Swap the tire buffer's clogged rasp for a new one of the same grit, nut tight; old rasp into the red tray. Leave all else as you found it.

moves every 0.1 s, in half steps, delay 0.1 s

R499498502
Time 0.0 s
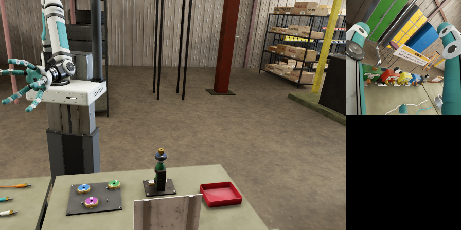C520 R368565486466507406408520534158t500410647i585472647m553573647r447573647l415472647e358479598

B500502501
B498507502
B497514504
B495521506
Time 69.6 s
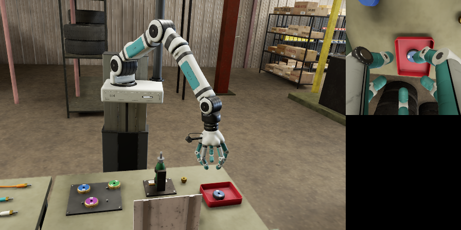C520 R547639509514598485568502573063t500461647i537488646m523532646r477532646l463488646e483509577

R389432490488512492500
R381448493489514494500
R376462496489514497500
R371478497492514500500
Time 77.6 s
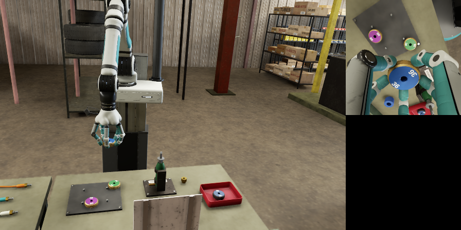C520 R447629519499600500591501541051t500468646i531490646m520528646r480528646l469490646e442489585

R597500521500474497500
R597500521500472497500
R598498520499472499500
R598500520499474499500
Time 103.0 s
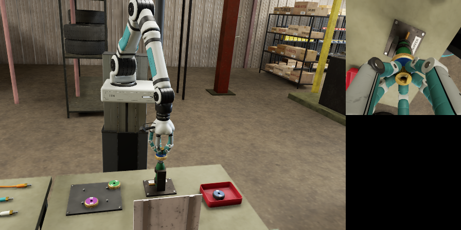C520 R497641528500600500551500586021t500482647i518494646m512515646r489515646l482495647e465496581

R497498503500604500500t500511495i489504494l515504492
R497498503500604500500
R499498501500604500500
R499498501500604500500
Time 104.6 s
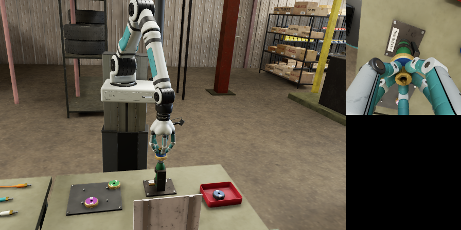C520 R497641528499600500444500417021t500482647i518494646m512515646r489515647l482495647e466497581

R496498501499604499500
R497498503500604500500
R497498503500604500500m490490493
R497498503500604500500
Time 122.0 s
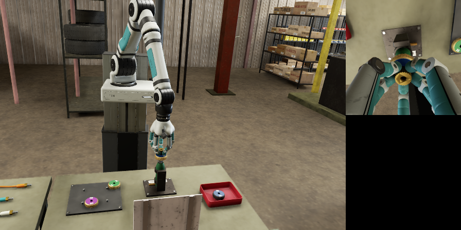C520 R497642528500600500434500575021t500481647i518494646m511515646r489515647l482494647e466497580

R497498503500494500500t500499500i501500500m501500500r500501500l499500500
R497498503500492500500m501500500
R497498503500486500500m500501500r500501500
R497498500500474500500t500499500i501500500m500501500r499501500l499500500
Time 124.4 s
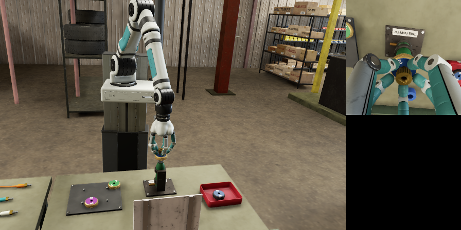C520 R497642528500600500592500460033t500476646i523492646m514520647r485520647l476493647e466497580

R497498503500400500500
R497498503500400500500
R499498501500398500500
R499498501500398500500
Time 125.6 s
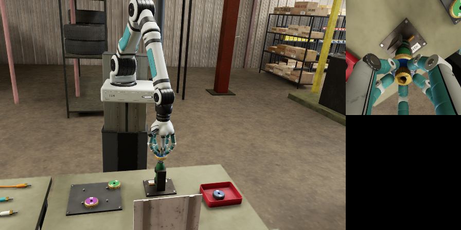C520 R497642528499600500476500597033t500476646i523492646m514520647r485520647l476493647e466497580

hold
hold
Rt500501500i499501500m499499500r501499500l502500500
R497498503500502500500t500504500i496502500m497496500r503496500l505501500
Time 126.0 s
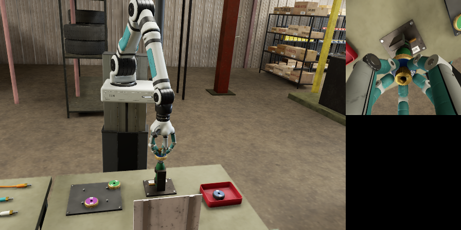C520 R497642528500600500468500595033t500476646i523492646m514520647r485520647l477493647e466497580

R497498503500506500500t500504500
R497498503500510500500t500504500i496501500m497496500r503496500l505502500
R497498503500518500500t500504500i495501500m497496500r503496500l505502500
R499498501500530500500t500499500m497496500r503496500l501500500
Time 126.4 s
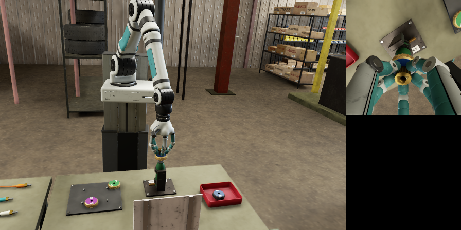C520 R497642528500600500476500597024t500480647i519494647m512516647r488516647l481494647e466497580

R497498503500546500500t500501499i498501499m498498499r502498499l503501498
R497498503500564500500t500505497i493502496m495494495r504493495l509503495
R497500500500582500500t500510495i489504493m493490492r507490492l514505492
R497498500500596500500t500511495i487505492m492489492r508488492l515505492
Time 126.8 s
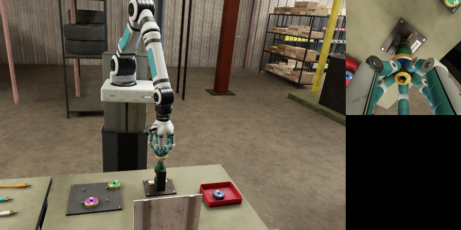C520 R497642528500600500523500597022t500480646i518494646m511515646r489515646l481494647e466497580

R499496501499604499500t500509496i488504493
R497496503499604499500
R496496501500604500500
R496498501500604500500
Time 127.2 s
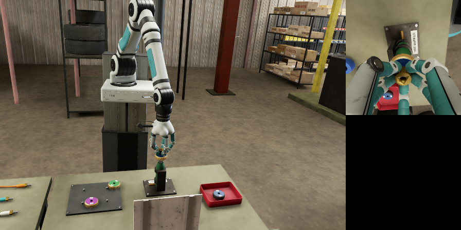C520 R497642528500600500586500551021t500481646i518495646m511515646r489516646l482495646e466497580

R497496503500604500500
R497496503500604500500
R496498501500604500500
R496496501500604500500
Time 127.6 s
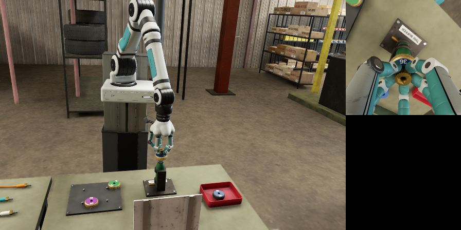C520 R497642528500600500597500474021t500481646i518495646m511515646r490516646l482495646e466497580

R497496503500604500500
R497498503500604500500
R496498501500604500500m491489493r506487493l514503493
R497496503499604499500
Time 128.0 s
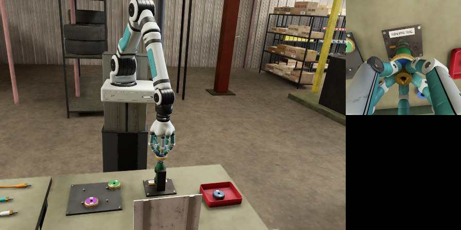C520 R497642528499600500549500413021t500481646i518495646m511515646r490515646l482494646e466497580

R497496503499606499500
R497498503500606500500
R497498503500604500500
R497496503500604500500
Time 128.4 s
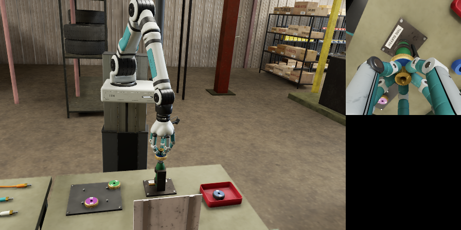C520 R497642528500600500471500404021t500481646i518495646m511515646r489515646l482494647e466497580

R497496503499604499500
R497498503499604499500
R497498503500604500500i487502494l514505493
R497496503500604500500
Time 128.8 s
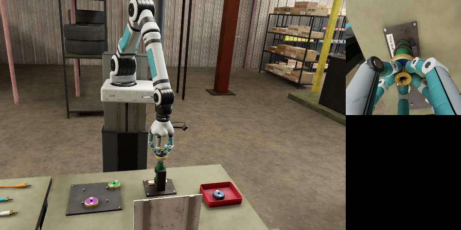C520 R497642528500600500411500455021t500481646i518495646m510515646r489515646l482494647e466497580

R497498503500604500500
R497498503499604499500
R497496503499604499500
R497498503500602500500
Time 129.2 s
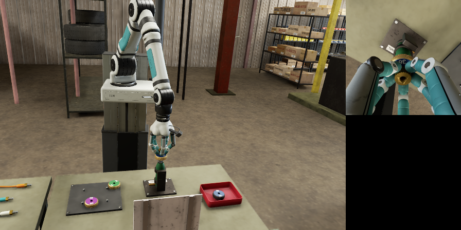C520 R497642528500600500405500532021t500481646i518494646m511514646r489515646l482494647e466497580

R499498501500588500500
R499496501500566500500
R499498501500536500500
R499498501500512500500
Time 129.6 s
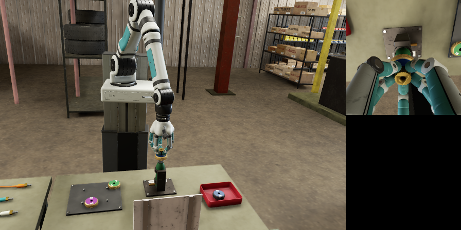C520 R497642528500600500433500574021t500481646i518494646m510514646r489515646l482494647e466497580

Rt500506497i492501496m495493496r503491496l510504495
hold
Rt500505498i494501497m496495497r503493497l508503496
R497498503500498500500t500502499i498501499m498498499r501497499l503501499
R497498503500496500500t500499500i499500500m500500499r500500499l500499500
R497498503500492500500i501500500
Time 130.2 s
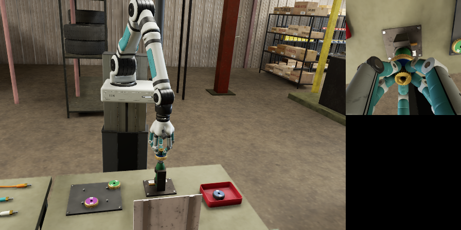C520 R497642528500600500433500574022t500480647i519494647m511515647r489516647l481494647e466497580

R499498501500486500500t500499500m500500499r500501500l499500500
R499498501500472500500m501501500r500501500
R497498503500456500500t500497500i503499500m502502500r498502500l497500500
R497498503500432500500i503498500m502503500r498503500l496499500
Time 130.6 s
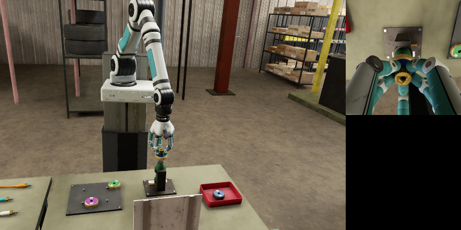C520 R497642528500600500421500561026t500479647i520494647m512517646r488517647l480493648e466497580

R497498503500410500500m501502500r498502500
R499498501500402500500m501502500r499502500l498499499
R499498501499400499500m501501500
R497498503500398500500
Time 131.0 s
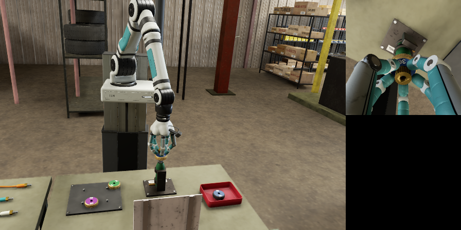C520 R497642528500600500400500498031t500476647i523492647m513519646r486519647l477492647e466497580

R497498503500398500500
R499498501500398500500
R497498503500400500500
R497498503500400500500
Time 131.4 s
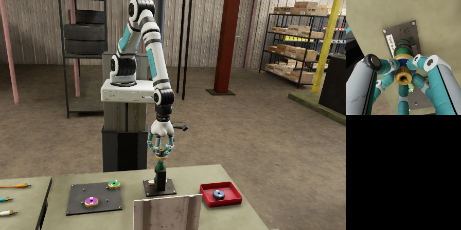C520 R497642528500600500430499428032t500476647i523492647m514519646r486520647l476492646e466497580

R497498500500398500500
R497498500500398500500
R497498503500400500500
R497498503500400500500
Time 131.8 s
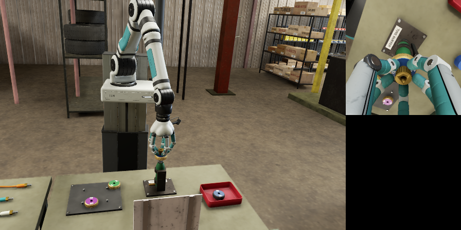C520 R497642528500600500501500400032t500476647i523492647m514519646r486520647l476492646e466497580

R499498501500398500500
R499498501500398500500
R497498503500400500500
R497498503500400500500
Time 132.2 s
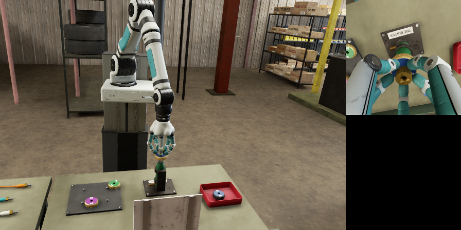C520 R497642528500600500571500429032t500476647i523492647m514519646r486520647l476492646e466497580

R499498501500398500500
R499498501499398501500
R497498503499398501500
R497498503500400500500
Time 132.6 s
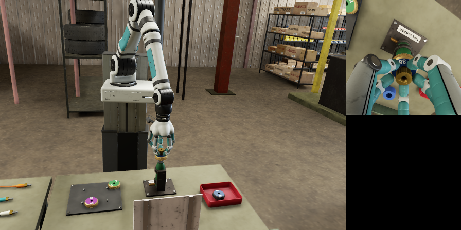C520 R497642528500600499600500500032t500476647i523492647m514519646r486520647l476492646e466497580

R499498501500400500500
R499498501500398500500
R497498503500398500500
R497498503500400500500
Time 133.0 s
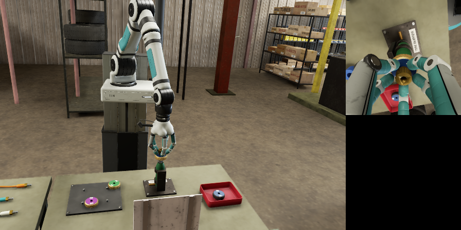C520 R497642528500600500571500570032t500476647i523492647m514519646r486520647l476492646e466497580

R497498503500400500500
R499498501500400500500
R499498501500412500500
R497498503500432500500
